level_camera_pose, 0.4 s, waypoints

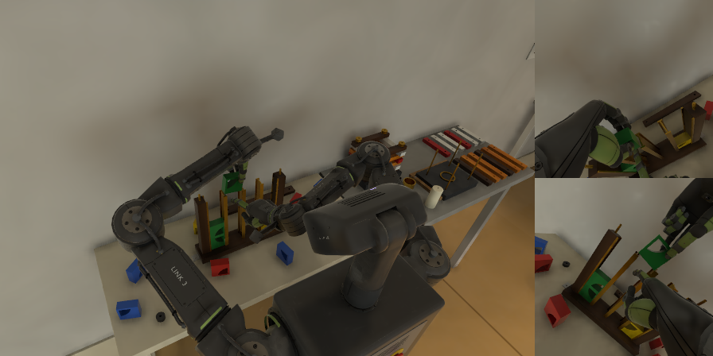R -2 815 709, -16 96 21, -58 -26 77, 0, tips 28 84 87, 27 143 96, 6 40 64, -10 38 59, -21 38 54. L -50 678 784, 9 99 5, 49 0 -87, 18, tips 15 -30 124, 24 -63 125, 6 -63 125, -10 -42 56, -22 -42 51. Base. Camera 1736, 3 66 75, 100 -5 0
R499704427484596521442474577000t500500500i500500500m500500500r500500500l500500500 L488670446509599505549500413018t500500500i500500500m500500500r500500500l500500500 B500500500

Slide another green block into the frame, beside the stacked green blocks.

Rt500499501m500499501r500500501 L488671446514599509549500413003t503474490i498514495m500511495r500501501l501500501
